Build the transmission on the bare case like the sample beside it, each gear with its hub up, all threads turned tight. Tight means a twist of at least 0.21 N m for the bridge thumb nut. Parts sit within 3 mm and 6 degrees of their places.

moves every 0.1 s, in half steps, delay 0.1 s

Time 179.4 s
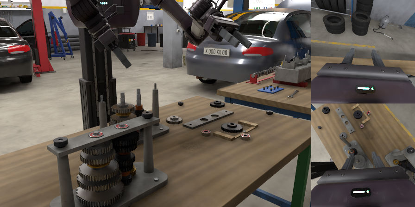C517 R478541487555582514524500403053e365474479 L564522467544546423418485444053e553518596

L410514498502542508500e560422508
L436530529514536508500e557414513
Re505494496 L468536553523524504500e550414518
L500534570526514499500e539416524
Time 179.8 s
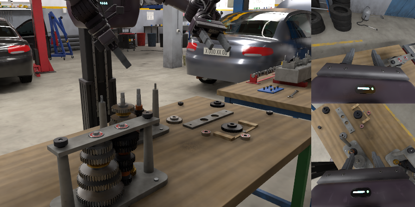C517 R478541487555582514524500403053e365474479 L550527469523552418408484464053e563504598

L522532581528506496500e532420528
L535532589528498496500e522428529
L543530591526492499500e514436532
L547528593525488501500e509446536
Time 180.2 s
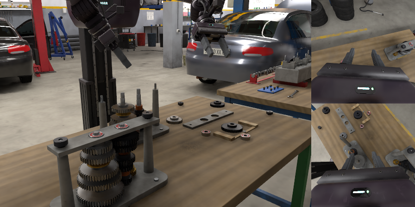C517 R478541487555582514524500403053e366473479 L555534487522567430407493464053e570486605

L543524591524486503500e506454534
L537520585521486503500e500462528
R499500502 L532514575517486503500e498472527
L524512561515488502500e500482519
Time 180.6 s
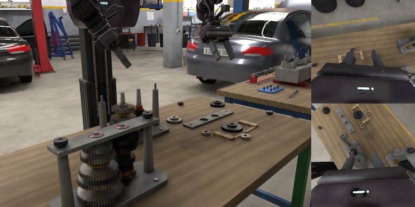C517 R478541487555582514524500403053e366473479 L565539506527578444411498454053e571476615

L517508545511490502500e500486512
L510504529506492501500
L504502516
L499500506
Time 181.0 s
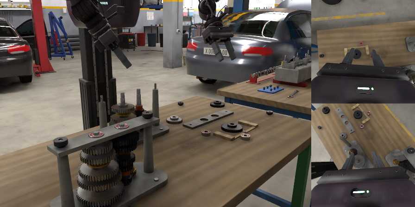C517 R478541487555582514524500403053e366473479 L569541515530582452415500447053e571472620

hold
hold
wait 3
L496498502
hold
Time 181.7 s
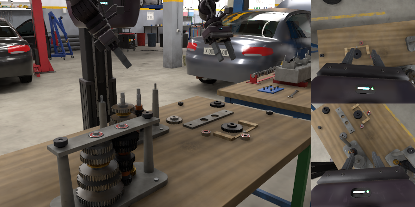C517 R478541487555582514524500403053e366473479 L568541515530582452415500447053e571472619

hold
hold
R474504489 L503512523
R447510475 L506528545
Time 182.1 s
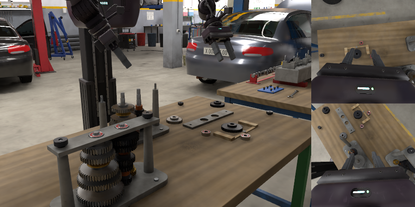C517 R477541486555583514524500403053e364473480 L569543517530583452415500447053e570472621

R423516468 L505538566500500500500
R409518462 L506546580
R406520455 L510552585
R408522454 L512554584
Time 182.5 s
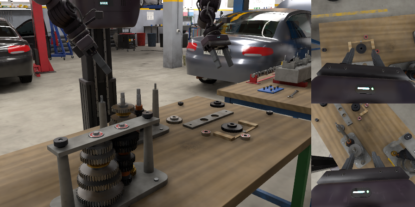C517 R460545478555582514524500403053e353472488 L570551531530583452415500447053e566471633

R407522453 L511554583
R407522453 L511554583
R408522454 L511554583
R413520459 L511552583
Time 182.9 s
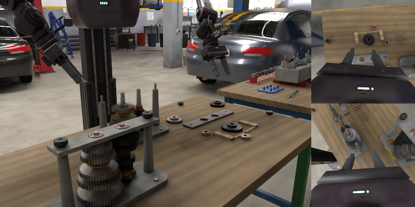C517 R437551466555582514524500403053e341469500 L573565552530583452415500447053e557465649

R429516467 L512552584
R449510476 L512554584e484490519
R475506487 L512554584
R494500499 L512552582
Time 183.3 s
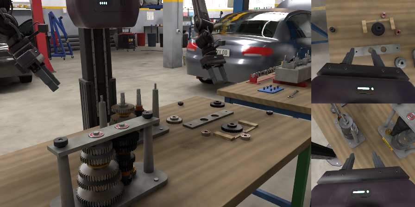C517 R426553461555582514524500403053e339468503 L576576568530583452415500448053e554462653

L510554585
L510554585
L511552583
R499500502 L509550578
